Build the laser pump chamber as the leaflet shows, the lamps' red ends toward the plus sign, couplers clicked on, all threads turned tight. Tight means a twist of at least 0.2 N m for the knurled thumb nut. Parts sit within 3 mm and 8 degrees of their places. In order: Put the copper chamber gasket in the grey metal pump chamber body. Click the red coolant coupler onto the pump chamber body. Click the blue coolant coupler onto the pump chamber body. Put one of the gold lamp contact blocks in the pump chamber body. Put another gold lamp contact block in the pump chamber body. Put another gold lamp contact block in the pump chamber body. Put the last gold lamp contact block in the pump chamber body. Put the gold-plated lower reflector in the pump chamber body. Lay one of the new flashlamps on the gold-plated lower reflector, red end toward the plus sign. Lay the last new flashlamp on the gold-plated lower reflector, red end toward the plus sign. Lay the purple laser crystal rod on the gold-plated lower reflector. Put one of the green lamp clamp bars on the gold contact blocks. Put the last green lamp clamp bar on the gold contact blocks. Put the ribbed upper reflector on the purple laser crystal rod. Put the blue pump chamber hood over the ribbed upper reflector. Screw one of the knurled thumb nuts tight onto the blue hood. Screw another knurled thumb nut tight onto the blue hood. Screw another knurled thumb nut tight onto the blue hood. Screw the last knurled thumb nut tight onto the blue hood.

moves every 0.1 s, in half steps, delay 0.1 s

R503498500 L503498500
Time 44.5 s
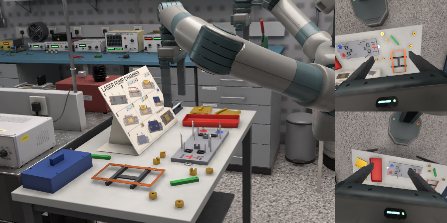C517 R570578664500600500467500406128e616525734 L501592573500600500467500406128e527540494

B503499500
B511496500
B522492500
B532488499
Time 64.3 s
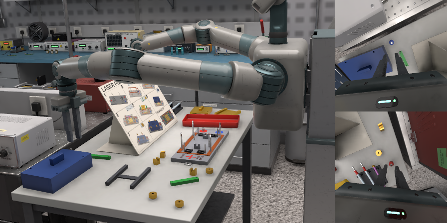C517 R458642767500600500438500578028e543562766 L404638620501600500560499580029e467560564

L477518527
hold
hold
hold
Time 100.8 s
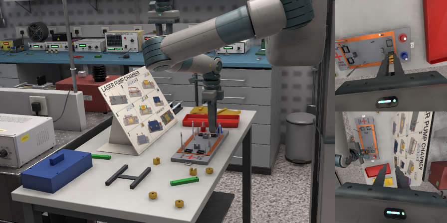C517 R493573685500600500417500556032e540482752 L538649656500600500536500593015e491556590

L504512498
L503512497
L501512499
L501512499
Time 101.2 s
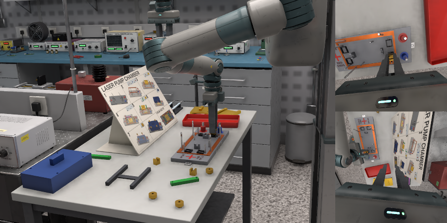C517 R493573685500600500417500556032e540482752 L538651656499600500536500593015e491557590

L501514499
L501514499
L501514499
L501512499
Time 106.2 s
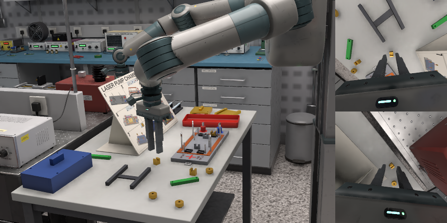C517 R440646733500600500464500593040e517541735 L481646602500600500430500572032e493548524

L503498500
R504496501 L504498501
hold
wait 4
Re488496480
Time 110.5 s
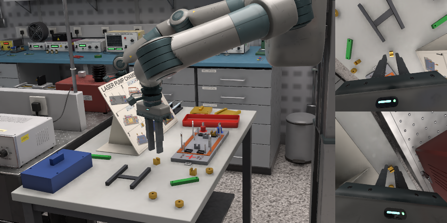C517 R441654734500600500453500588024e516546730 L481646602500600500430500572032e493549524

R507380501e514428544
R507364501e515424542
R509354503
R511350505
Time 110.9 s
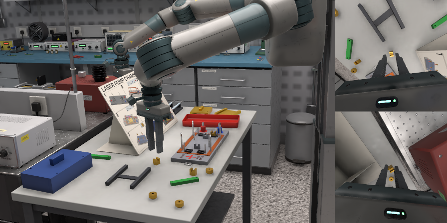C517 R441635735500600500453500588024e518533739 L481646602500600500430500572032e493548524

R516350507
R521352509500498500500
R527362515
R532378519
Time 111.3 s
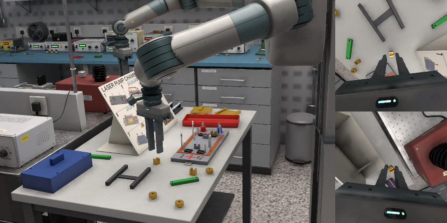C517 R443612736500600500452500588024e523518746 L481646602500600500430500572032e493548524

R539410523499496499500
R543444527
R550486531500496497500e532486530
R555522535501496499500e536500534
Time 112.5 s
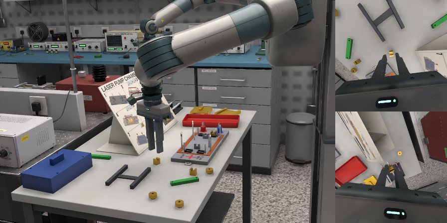C517 R478618744500600500443500582024e549514770 L481646603500600500430500572032e493549524

R615520408499494499500e533512520
R602528396e510512507 L501498499
R585542388
R568554380499502499500
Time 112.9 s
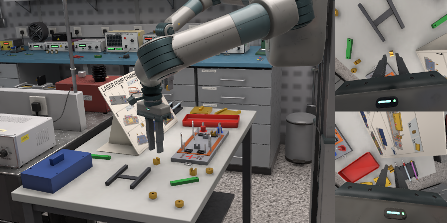C517 R495622730500600500441500581024e557517775 L481646602500600500430500572032e493549524

R548566377500506500500
R535576376500510500500
R521582376500512500500e409554436
R511586378499514501500
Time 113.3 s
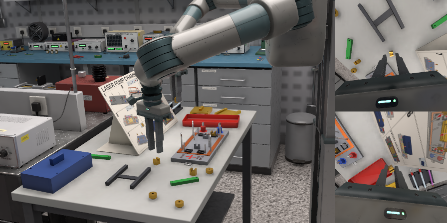C517 R503633711501600500444500583024e549522771 L481646602500600500430500572032e493549524

R506588381499514501500
R504588388499514501500
R503578404499510501500
R502568422499508501500e450562436
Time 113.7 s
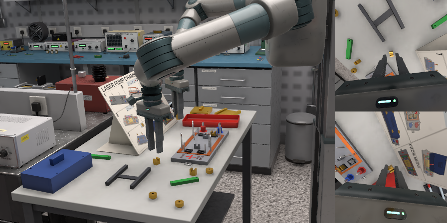C517 R504648692501600500450500587024e535533759 L481646602500600500430500572032e493549524

R503554448e466544454
R504542470500504500500
R504526487500502500500
hold
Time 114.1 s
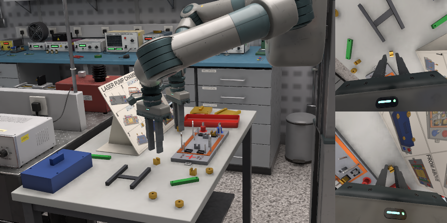C517 R504657684501600500453500588024e528541751 L481646602500600500430500572032e493548524

hold
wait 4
R500500500
hold
hold
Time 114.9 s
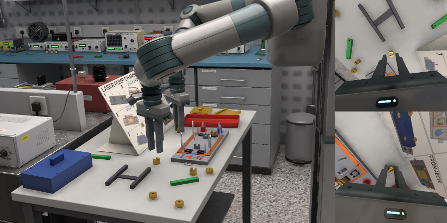C517 R504658684501600500453500588024e528543750 L481646602500600500430500572032e493548524

hold
R501498499500500500516
hold
R503496500
R503492500
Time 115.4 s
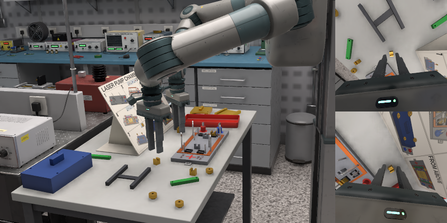C517 R504658684501600500453501588040e528543750 L481646602500600500430500572032e493549524

R503478500
R503462500
R503436500501496501500
R503418500501490501492
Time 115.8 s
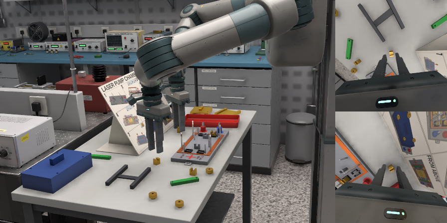C517 R504655684501600500453501588040e528541751 L481646602500600500430500572032e493549524

R503420500500484500500e503444514
R504436501500476500500e500448508
R503462500500464500500
R503482500500452500500
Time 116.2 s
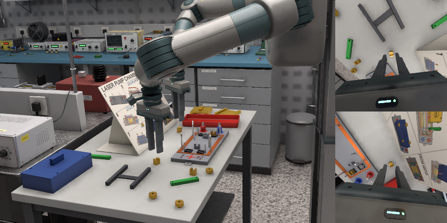C517 R504643684500600500446500584032e529533753 L481646602500600500430500572032e493548524

R500496497500436500500
R500502497500426500500
R500506497500428500500e485488483
R500512500500438500500
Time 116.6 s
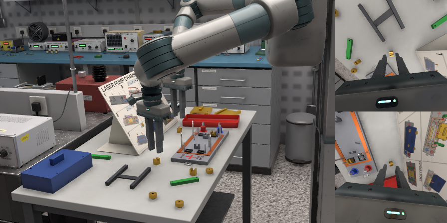C517 R504642684500600500423500564032e528530752 L481646602500600500430500572032e493549524

R501520501500456500500
R504528501500472500500e498524496
R503522500e501528499
hold
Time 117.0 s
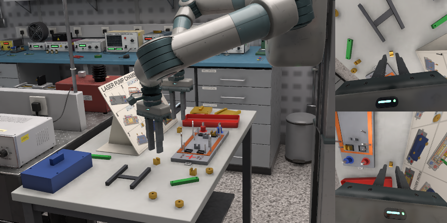C517 R504645684500600500408500539032e527530751 L481646602500600500430500572032e493548524

hold
R503500500
hold
hold
R503510500
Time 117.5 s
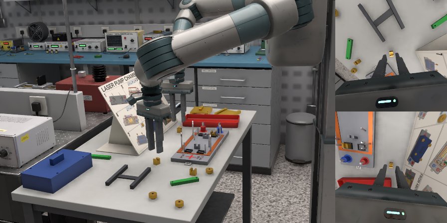C517 R504646684500600500407500537032e527532751 L481646602500600500430500572032e493548524

R503520500500502500500
R503534500
R503542500501504501500
R503544500
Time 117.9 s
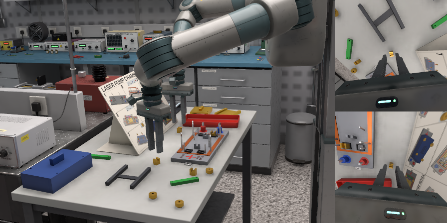C517 R504649684500600500407500538032e527534751 L481646602500600500430500572032e493548524

R503538500
R503530500500500500500
R503520500
hold
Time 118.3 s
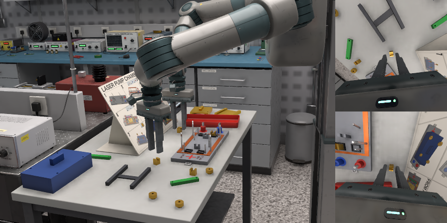C517 R504656684500600500408500539032e527539749 L481646602500600500430500572032e493548524

R503504500
hold
hold
hold
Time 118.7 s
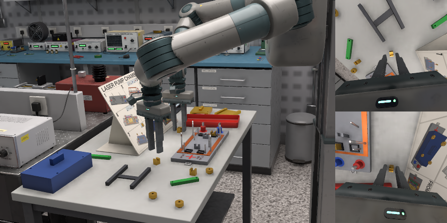C517 R504657684500600500408500538032e527540749 L481646602500600500430500572032e493548524

R501498499500500500476
hold
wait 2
R503490500
R504476498500502500500
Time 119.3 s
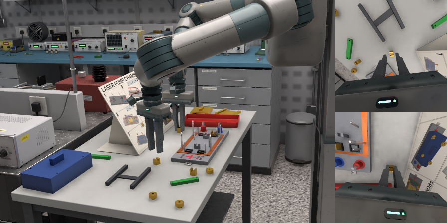C517 R504657684500600500408500538015e527540749 L481646602500600500430500572032e493548524

R506458494500512500500e499474504
R511446486500524500500
R516436477500544500500
R527430465500562500500
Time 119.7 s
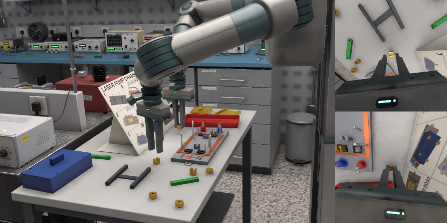C517 R504652683500600500410500543015e527537750 L481646602500600500430500572032e493548524

R539430457500576500500
R550430448500586500500e493492493
R562434443500592500500e490500488
R572440439500594500500e485508481
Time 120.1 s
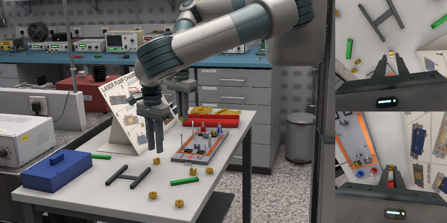C517 R509642677500600500432500573015e527535750 L481646602500600500430500572032e493548524

R575448439500594500500e485522478
R568458443500596500500e484528474
R555466451500594500500e485530475
R541476457500590500500e485530475
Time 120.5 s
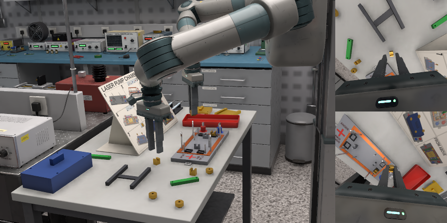C517 R520633668500600500477500597015e525538747 L481646602500600500430500572032e493549524

R530490465500580500500e490534476
R522506471500566500500e492536482
R516522480500548500500
R511542488500530500500
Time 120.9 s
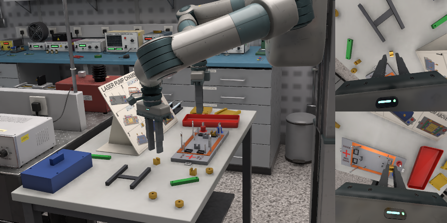C517 R526631661500600500523500597015e523543743 L481646602500600500430500572032e493548524

R506560494500516500500
R504576498
R503580500e513552493
R503570500e511544494
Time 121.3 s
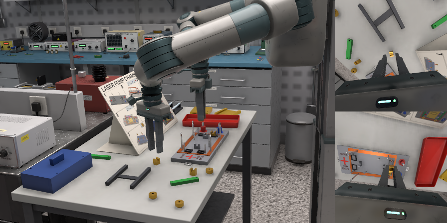C517 R527639660500600500536500593015e524551741 L481646602500600500430500572032e493549524

R503550500e507528496
hold
hold
hold
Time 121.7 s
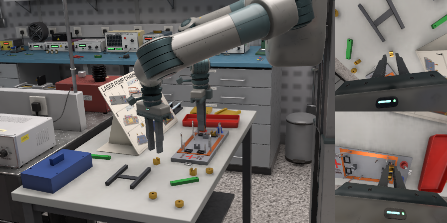C517 R527649660500600500536500593015e525557741 L481646602500600500430500572032e493549524

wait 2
R501500499
R501504499
R501508499
R501512499
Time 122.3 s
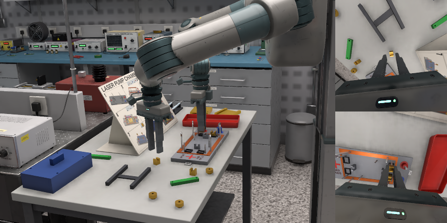C517 R527649660500600500536500593015e525557740 L481646602500600500430500572032e493549524

R503512500
R503512500
R501512501
R500512500
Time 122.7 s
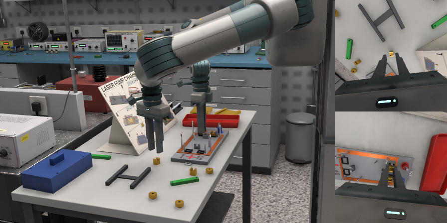C517 R527651660500600500536500593015e525559740 L481646602500600500430500572032e493548524

R500512500
R500514500
hold
R501510501
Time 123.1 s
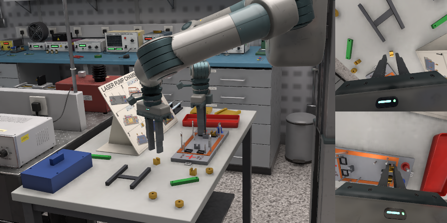C517 R527653660500600500536500593015e526560740 L481646602500600500430500572032e493548524

R501498501
hold
hold
hold
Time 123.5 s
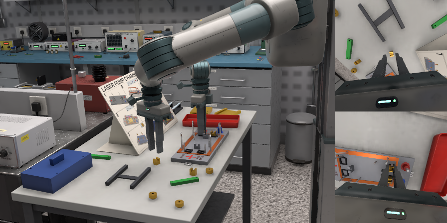C517 R527653660500600500536500593015e526560740 L481646602500600500430500572032e493549524

hold
hold
R501498499500500500510 L501508501500502500500
R501498499500500500508 L503522503500504500500
L504534504
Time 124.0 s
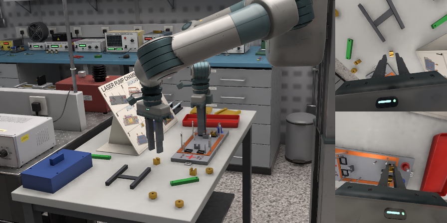C517 R527653660500600500536500593024e526560740 L481646602500600500430500572032e493549524

L504540504500504500500
L503540503
L503538500
L503530500
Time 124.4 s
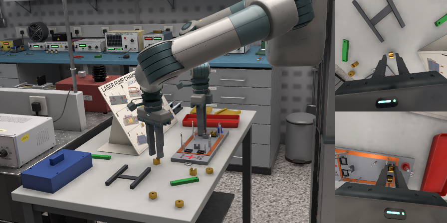C517 R527653659500600500536500593023e526560740 L481652603500600500432500573032e494552525

L500522500
R501500501
hold
hold
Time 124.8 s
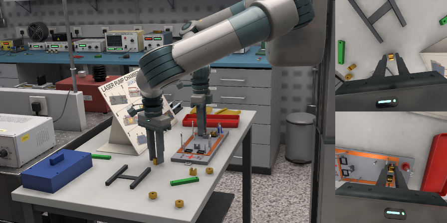C517 R527653659500600500536500593023e526560740 L481657603500600500432500573032e494555526

hold
R503498500 L503498500501500501476
hold
hold
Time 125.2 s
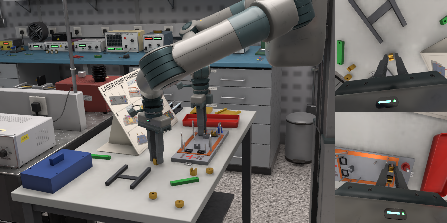C517 R527653660500600500536500593023e526560740 L481657603500600500432500573015e494555526

hold
R503496500 L503496500
R503482500 L503482500500502500500
R503464500 L506466503500504500500
R500438500e489460506 L516448507500514500500e490466502
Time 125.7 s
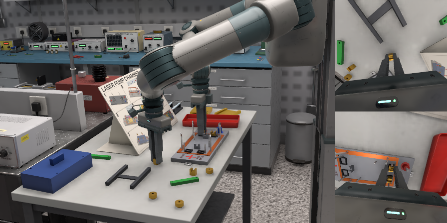C517 R527653660500600500536500593023e526560740 L481657603500600500432500574015e495555526

R501420499e485446507 L529438513499524499500
R501416501 L546432522499542499500
R504424504 L563432530499558499500
R507440513500496500500 L579432536500574500500
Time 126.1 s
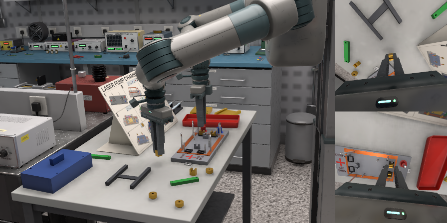C517 R527642660500600500536500593023e524553741 L485648605500600500441500581015e493549526

R513454527500492500540 L587432542500584500500e478460537
R525470552500486500540 L590436545500588500500e476458549
R534482574500482500540 L587444545500588500500e476460557
R545494598500474500540 L577456541500584500500e479466557
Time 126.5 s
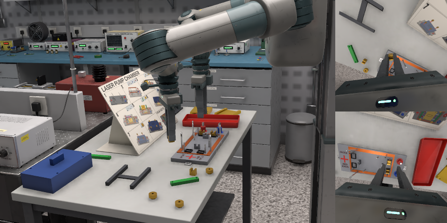C517 R528634663500600500532500595056e525547745 L497637611500600500480500598015e490543531

R552502613500468500540 L567470534500576500500
R557510623501458499513e606468606 L552488527500560500500
R558516624501450499500e616464605 L539504520500546500500
R558522624501438499500e623462597 L524524512500528500500
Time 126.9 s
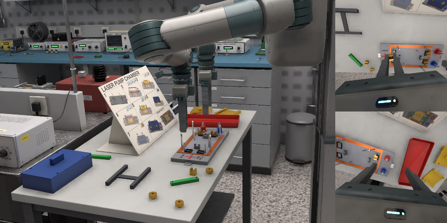C517 R535634680500600500516500599108e539543761 L508632617499600500523500597015e487539539

R560526623500428500500 L514542505500516500500
R561530622500422500500e649480584 L507564501
R562532620500420500500e665494577 L504576498
R564530619500424500500e674496567 L504572498
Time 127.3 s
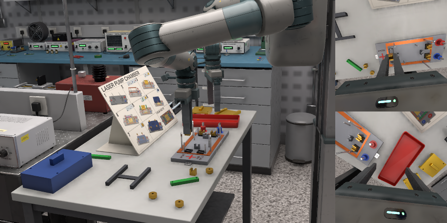C517 R544638700500600500480500598108e560537777 L511638619500600500535500594015e486542543

R565528620500430500500e680492555 L501558499
R565522620501438501500e674482541 L501536499
R565520617501446501500e662476527
R558520605501454501500e639476516
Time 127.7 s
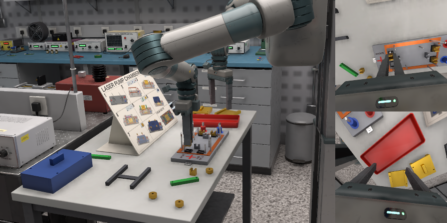C517 R554643720500600499444501583108e589536787 L511648619500600500536500593015e488549543

R550520589501462499500e613482509
R538520567501472499500
R527520547501482499500
R516514526501490501500
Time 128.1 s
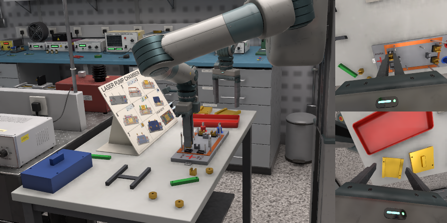C517 R562646735500600499426501568108e609533789 L511649619500600500536500593015e488550543

hold
hold
hold
R501498499
